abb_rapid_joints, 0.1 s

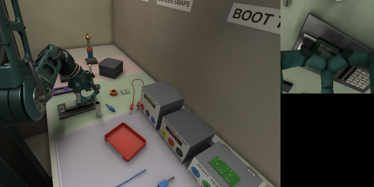R joints -74 -26 118 -39 -81 -104, 194 139 19, 1 0 -100, -100 -1 -1, 3, tips 0 -12 129, 8 5 128, -7 4 127. Torso joints 814. Base. Camera 143 -403 468, 43 67 -61, 87 -49 7
MoveAbsJ [-73.8,-25.9,117.7,-39.3,-80.7,-104.2], vmax, fine, tool0;
g_MoveTo 2.8;
Set_thumb [0.0,-11.5,128.5];
Set_index [8.1,4.7,128.0];
Set_middle [-7.1,4.1,127.3];
Set_torso [813.9];
Set_base [0.0,0.0,0.0];

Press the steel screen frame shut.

MoveAbsJ [-73.6,-26.5,119.3,-38.4,-81.6,-105.1], vmax, fine, tool0;
g_MoveTo 16.7;
Set_thumb [0.0,-19.1,134.5];
Set_index [14.1,8.2,134.0];
Set_middle [-14.2,8.6,134.3];
Set_base [0.1,0.0,0.0];
